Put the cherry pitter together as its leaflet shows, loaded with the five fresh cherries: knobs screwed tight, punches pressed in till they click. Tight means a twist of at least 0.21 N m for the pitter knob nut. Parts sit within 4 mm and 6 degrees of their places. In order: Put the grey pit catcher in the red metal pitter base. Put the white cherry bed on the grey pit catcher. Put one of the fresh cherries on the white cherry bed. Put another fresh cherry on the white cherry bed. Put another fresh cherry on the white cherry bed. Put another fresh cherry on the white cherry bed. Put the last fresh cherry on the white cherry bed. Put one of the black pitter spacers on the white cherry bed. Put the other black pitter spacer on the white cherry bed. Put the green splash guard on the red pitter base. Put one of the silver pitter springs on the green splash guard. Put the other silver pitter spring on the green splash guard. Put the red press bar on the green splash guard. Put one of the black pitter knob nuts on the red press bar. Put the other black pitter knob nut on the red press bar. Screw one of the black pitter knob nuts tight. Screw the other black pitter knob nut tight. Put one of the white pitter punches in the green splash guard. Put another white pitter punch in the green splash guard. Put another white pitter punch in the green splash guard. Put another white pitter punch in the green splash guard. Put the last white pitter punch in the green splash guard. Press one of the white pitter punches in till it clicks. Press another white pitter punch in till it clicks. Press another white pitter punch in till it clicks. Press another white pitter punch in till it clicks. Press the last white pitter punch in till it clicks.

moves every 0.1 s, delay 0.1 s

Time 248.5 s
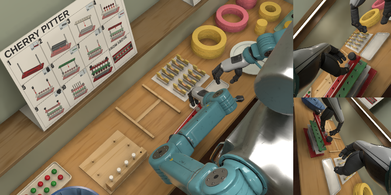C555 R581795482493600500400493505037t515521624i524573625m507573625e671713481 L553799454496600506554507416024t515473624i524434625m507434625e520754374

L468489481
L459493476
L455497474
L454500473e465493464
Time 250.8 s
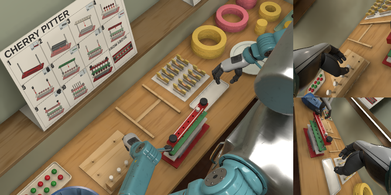C555 R581795482493600500400493505037t515521624i524573625m507573625e671713481 L492817416496600506554507416024t515473624i524434625m507434625e490747325

L500514500
L500512500
L500507500
L500503499
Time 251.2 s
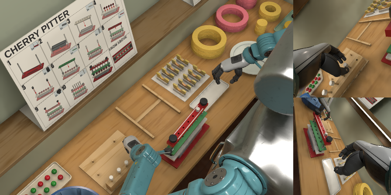C555 R581795482493600500400493505037t515521624i524573625m507573625e671713481 L492823416496600506554507416024t515473624i524434625m507434625e491749326

hold
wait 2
Lt500496500i500505500m500505500
hold
Lt500496500i500505500m500505500
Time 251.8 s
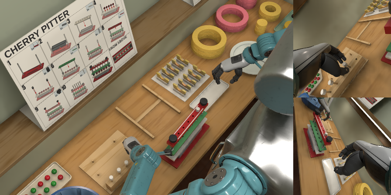C555 R581795482493600500400493505037t515521624i524573625m507573625e671713481 L492823416496600506554507416023t515472624i524434625m507434625e491749326

Lt500496500i500505500m500505500
Li500505500m500505500
Lt500497500i500505500m500505500
Lt500497500i500506500m500505500
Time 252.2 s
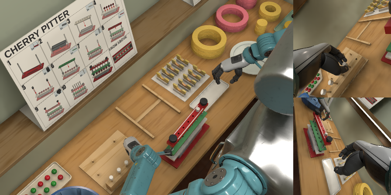C555 R581795482493600500400493505037t515521624i524573625m507573625e671713481 L492823416496600506554507416011t515467624i524441626m507441625e491749326

Lt500501500i500501500m500505500
Lt500498499i499502499m500501499
Lt501491498i498504498m499503498
Lt501485496i498507498m499504497
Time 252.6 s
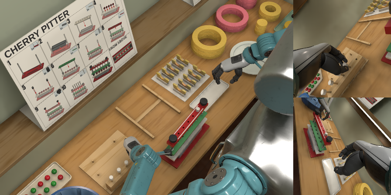C555 R581795482493600500400493505037t515521624i524573625m507573625e671713481 L492823416496600506554507416009t515468624i524444626m507445626e491749326

Lt501488497i499505498
L500494501t501489497i499507498m500505498
L500485501
L500476500
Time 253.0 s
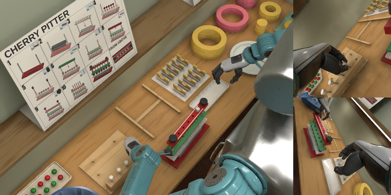C555 R581795482493600500400493505037t515521624i524573625m507573625e671713481 L492823416496600506554507416006t515465624i524444626m506445625e491749326

L500472500t501488496
L503471502i498507497
L509473505m500506497
L519474510e496496511
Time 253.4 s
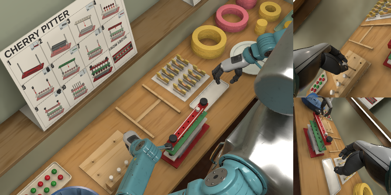C555 R581795482493600500400493505037t515521624i524573625m507573625e671713481 L492812416496600506555507416006t515465624i524444626m506445625e488745325

L529473515t501487496i498508497e499499519
L536472518
L539472520
L540473521
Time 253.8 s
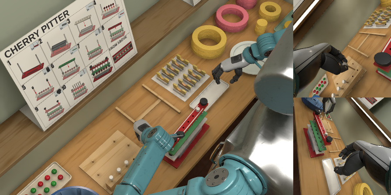C555 R581795482493600500400493505037t515521624i524573625m507573625e671713481 L503800422496600506554507416006t515465624i524444625m507445625e488745331

L540474522
L540475523e513504541
L541476523e515502543
L542478523e520502544
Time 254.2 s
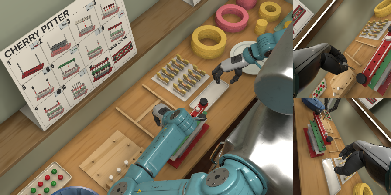C555 R581795482493600500400493505037t515521624i524573625m507573625e671713481 L520789431496600506554507416006t515465624i524444625m507445625e493748347

L542481524e524502543
L541486525e527500541
L540493525t501486495
L533498521t501485495m499507497
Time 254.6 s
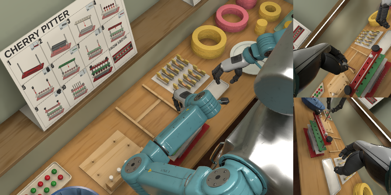C555 R581795482493600500400493505037t515521624i524573625m507573625e671713481 L538781441496600506554507416006t515465624i524444625m507445625e503748365

L522502514
L512504508
L506503503
L502501501
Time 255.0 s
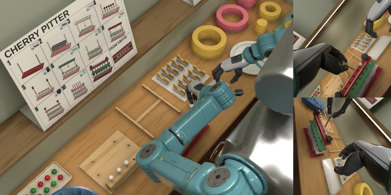C555 R581795482493600500400493505037t515521624i524573625m507573625e671713481 L548782447496600506554507416005t515465624i524444625m506445625e511749373

hold
L500500501
hold
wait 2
L499505500
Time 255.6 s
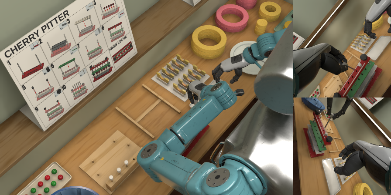C555 R581795482493600500400493505037t515521624i524573625m507573625e671713481 L549782448496600506554507416005t515465624i524444625m506445625e512749373

L498511500
L498512500
L499510500
L500511500
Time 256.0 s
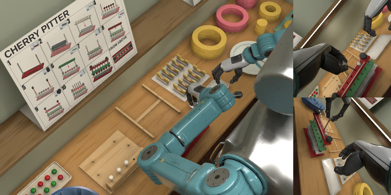C555 R581795482493600500400493505037t515521624i524573625m507573625e671713481 L548786448496600506554507416005t515465624i524444625m506445625e512750372

L500514500
L500518500
L500521500e501503496
L500522500
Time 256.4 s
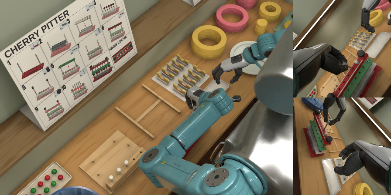C555 R581795482493600500400493505037t515521624i524573625m507573625e671713481 L548792448496600506554507416005t515465624i524444625m506445625e513752371

L500521500
L500519500
L500516500
L500510500
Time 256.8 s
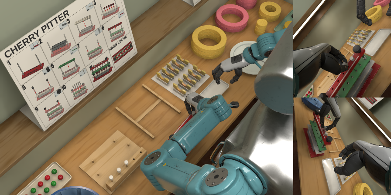C555 R581795482493600500400493505037t515521624i524573625m507573625e671713481 L548801448496600506554507416005t515465624i524444625m506445625e514754369

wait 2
L500500500
hold
Lt500492498i499504499m500503499
L500499500t500499500i500501500m500501500
Lt500501500i500499500m500499500
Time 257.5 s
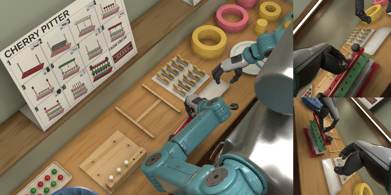C555 R581795482493600500400493505037t515521624i524573625m507573625e671713481 L548803448496600506554507416006t515465624i524444626m506445625e515755368

Lt500501500i500498500m500498500
Lt500502499i500498499m500497499
Lt500502500i500497500m500497500
Lt500507500i500491500m500489500
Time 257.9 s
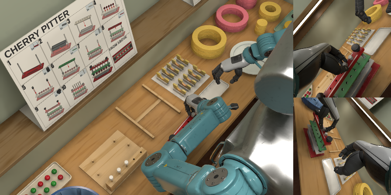C555 R581795482493600500400493505037t515521624i524573625m507573625e671713481 L548802448496600506554507416010t515467624i524442626m506443625e515755368

Li500492500m500491500
Lt500503500m500494500
hold
L500499500
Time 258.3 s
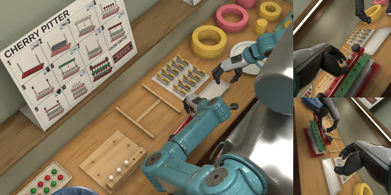C555 R581795482493600500400493505037t515521624i524573625m507573625e671713481 L548802448496600506554507416024t515473624i524434625m506434625e515754368

L500498500
L499493500
L498486499
L489482495
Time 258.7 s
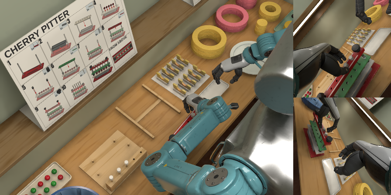C555 R581795482493600500400493505037t515521624i524573625m507573625e671713481 L548801448496600506554507416024t515473624i524433625m506434625e515754369

L476484490e477492489
L463487484e468490480
L455490479e465490471
L451494476e466490465
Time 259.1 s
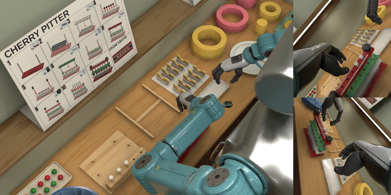C555 R581796482493600500400493505037t515521624i524573625m507573625e671713481 L539794444496600506554507416024t515473624i524433625m506434625e506751364

L451498475e468489461
L452503474e472489459
L453508473e477489458
L455514471e482490457
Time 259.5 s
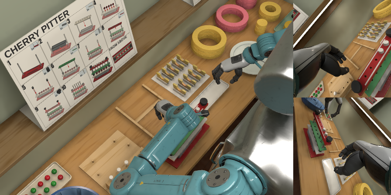C555 R581795482493600500400493505037t515521624i524573625m507573625e671713481 L518793434496600506554507416024t515473624i524433625m506434625e493747348

L458520470e487491458
L462526470
L465530471
L467533472
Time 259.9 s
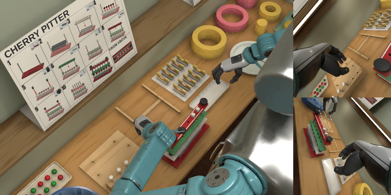C555 R581795482493600500400493505037t515521624i524573625m507573625e671713481 L501801421496600506554507416024t515473624i524433625m506434625e487743331

L470533474
L476529479
L483521485
L489511492
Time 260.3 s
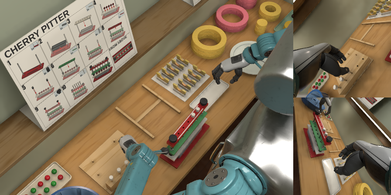C555 R581795482493600500400493505037t515521624i524573625m507573625e671713481 L488814411496600506554507416024t515473624i524433625m506434625e487743320

L495505496
hold
L500501500
hold
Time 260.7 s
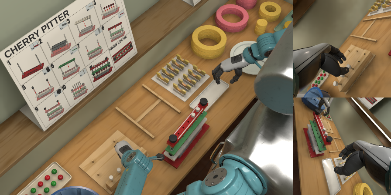C555 R581795482493600500400493505037t515521624i524573625m507573625e671713481 L485818408496600506554507416024t515473624i524433625m506434625e488743318

L500500500
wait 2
L500506500e499500503
L500513500
L500515501
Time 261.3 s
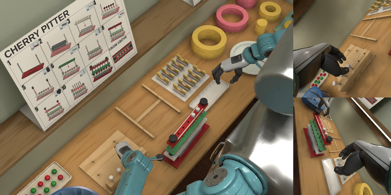C555 R581796482493600500400493505037t515521624i524573625m507573625e671713481 L485819408496600506554507416024t515473624i524433625m506434625e488743319

L501512500
L501506500
L500502500
hold
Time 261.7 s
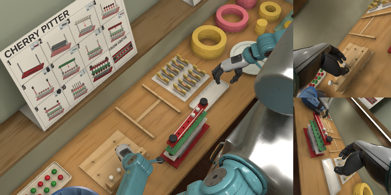C555 R581795482493600500400493505037t515521624i524573625m507573625e671713481 L485823408496600506554507416024t515473624i524433625m506434625e489745320

hold
Lt500497500i500503500m500503500
Lt500495500i500505500m500505500
Li500505500m500505500
Lt500496500i500505500m500505500
Lt500496500i500505500m500505500
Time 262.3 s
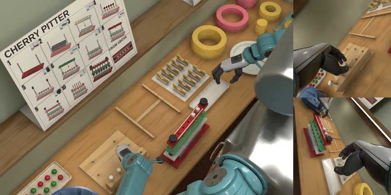C555 R581795482493600500400493505037t515521624i524573625m507573625e671713481 L485823408496600506554507416015t515468624i524438625m506438625e489745320

Lt500496500i500505500m500505500
Lt500496500i500506500m500505500
Lt500501500i500502500m500506500
Lt501495498i499503498m500502498
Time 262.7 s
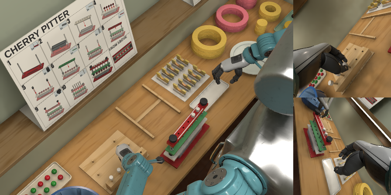C555 R581795482493600500400493505037t515521624i524573625m507573625e671713481 L485823408496600506554507416008t515466625i525443626m506443626e489745320

Lt501488496i498504498m500504497
L500499500t502484495i498505498
L500490500t501488497i499504499
L500479500i499506498
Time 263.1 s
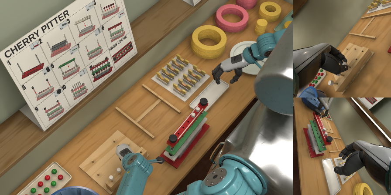C555 R581795482493600500400493505037t515521624i524573625m507573625e671713481 L485823408496600506554507416006t515464624i524442625m507444625e489745320

L500473500t500491497
L501471501
L507472504
L514473508e494492506
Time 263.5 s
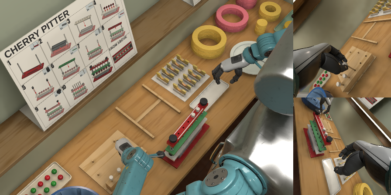C555 R581795482493600500400493505037t515521624i524573625m507573625e671713481 L486812409496600506554507416006t515464624i524443625m507444625e486741318

L524473514
L533471519
L538471521
L539472522
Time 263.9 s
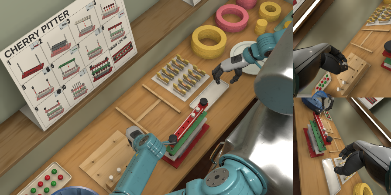C555 R581795482493600500400493505037t515521624i524573625m507573625e671713481 L497800415496600506554507416006t515464624i524443625m507444625e485740323

L540475523t501489497m499505498e505507537
L541476523
L542477523
L543479524t501488496i499507498
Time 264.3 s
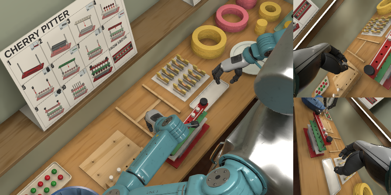C555 R581795482493600500400493505037t515521624i524573625m507573625e671713481 L514789424496600506554507416006t515464624i524443625m506444625e487743337

L544482525
L544484525t501486495i498508497m500507497e522504546
L542489524e524502543
L538494523t501485495i498509497e525502537
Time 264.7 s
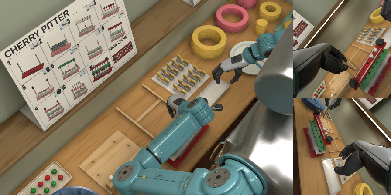C555 R581795482493600500400493505037t515521624i524573625m507573625e671713481 L532782435496600506554507416005t515464624i524443625m506444625e496747356

L529500517
L518502511
L509502505
L504501502
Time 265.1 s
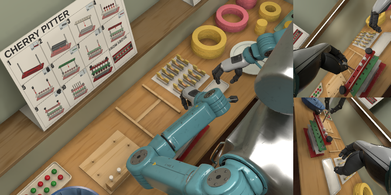C555 R581795482493600500400493505037t515521624i524573625m507573625e671713481 L543782441496600506554507416005t515464624i525443626m506444625e505748368

L501501501
hold
hold
hold
hold
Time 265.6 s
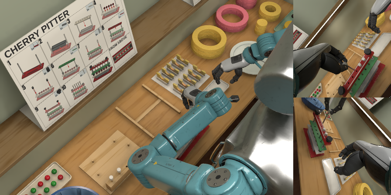C555 R581795482493600500400493505037t515521624i524573625m507573625e671713481 L544782441496600506554507416005t515464624i525443626m506444625e506748368

L499505501
L499511501
L499512501
L499511500
L500511500
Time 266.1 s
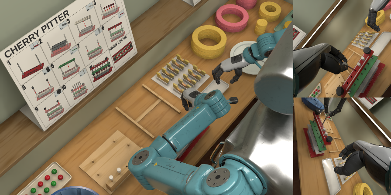C555 R581795482493600500400493505037t515521624i524573625m507573625e671713481 L543785442496600506554507416005t515464624i525443626m506444625e506749368

L500514500
L500517499
L500520499
L500522499
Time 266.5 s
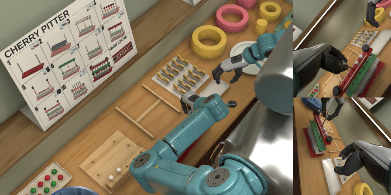C555 R581795482493600500400493505037t515521624i524573625m507573625e671713481 L543791442496600506554507416005t515464624i525443626m506444625e507751366

L500522499e501504496
L500520499
L499516500
L500510499
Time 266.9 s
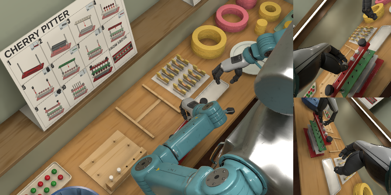C555 R581796482493600500400493505037t515521624i524573625m507573625e671713481 L543800441496600506554507416005t515464624i525443626m506444625e508753364

hold
hold
hold
Lt500493498i499504499m500503499
Lt501500500i500501500m500501500
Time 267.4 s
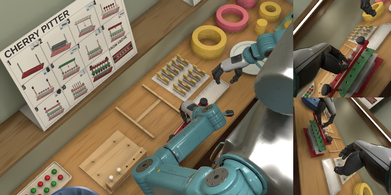C555 R581795482493600500400493505037t515521624i524573625m507573625e671713481 L543802441496600506554507416005t515464624i525443626m506444625e508754363

Lt500501500i500499500m500499500
Lt500501500i500498500m500498500
Lt500501500i500498500m500497500
Lt500502500i500497500m500497500
